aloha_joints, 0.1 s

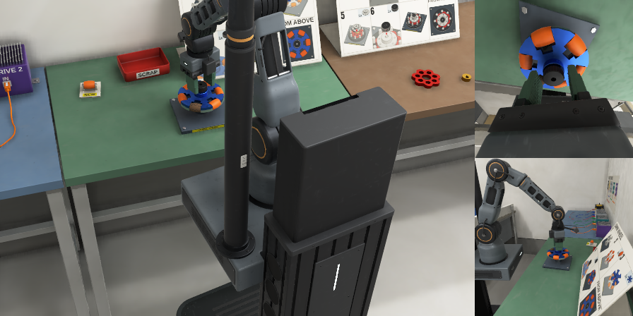R joints -3 13 120 0 47 170, 433 21 106, -1 0 -100, 23 -97 0, 46. Torso joints 460. Base. Camera -918 626 1207, 65 -35 -68, -46 -89 2
[-0.057, 0.229, 2.103, -0.005, 0.817, 2.967, 0.49, 0.460, 0.000, 0.000, 0.000]

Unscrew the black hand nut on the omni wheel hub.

[-0.058, 0.242, 2.111, -0.005, 0.795, 2.967, 0.49, 0.460, 0.000, 0.000, 0.000]
